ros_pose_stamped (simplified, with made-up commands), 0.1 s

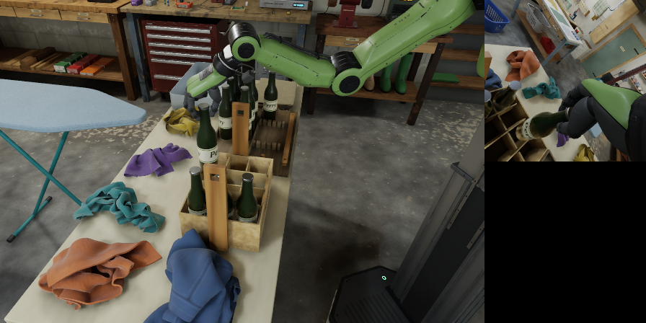R 671 -336 331, -5 -23 -97, 99 -15 -2, 21, tips 15 27 124, 24 63 126, 7 63 125, -10 43 56. Base. Camera 815 434 773, -25 -75 -61, -95 31 1
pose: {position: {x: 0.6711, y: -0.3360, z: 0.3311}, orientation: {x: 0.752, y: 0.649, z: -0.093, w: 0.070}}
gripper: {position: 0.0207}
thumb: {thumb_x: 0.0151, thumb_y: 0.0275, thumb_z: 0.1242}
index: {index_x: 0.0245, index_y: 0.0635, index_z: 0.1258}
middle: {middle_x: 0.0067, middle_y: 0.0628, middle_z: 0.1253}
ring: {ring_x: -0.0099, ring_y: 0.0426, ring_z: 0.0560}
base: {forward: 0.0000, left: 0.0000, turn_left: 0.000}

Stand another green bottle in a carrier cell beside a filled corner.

pose: {position: {x: 0.6852, y: -0.3051, z: 0.3309}, orientation: {x: 0.720, y: 0.684, z: -0.087, w: 0.080}}
gripper: {position: 0.0057}
thumb: {thumb_x: 0.0182, thumb_y: 0.0583, thumb_z: 0.1123}
index: {index_x: 0.0213, index_y: 0.0465, index_z: 0.1198}
middle: {middle_x: 0.0057, middle_y: 0.0479, middle_z: 0.1183}
ring: {ring_x: -0.0099, ring_y: 0.0426, ring_z: 0.0559}
